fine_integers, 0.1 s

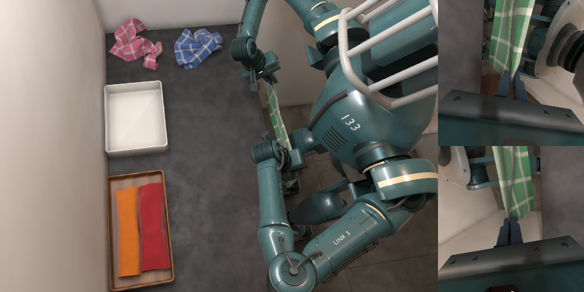R 177 -254 139, -59 -1 -81, 81 1 -59, 3. L 178 71 136, -58 0 -82, -82 1 58, 9. Camera 511 372 1063, -12 -40 -91, -99 15 6
17654,-25391,13862,-18560,-18707,6074,269,17836,7139,13581,18626,-18765,-5896,921

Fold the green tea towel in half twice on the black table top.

17564,-25364,13757,-18513,-18666,6107,150,17744,7170,13478,18595,-18728,-5909,508
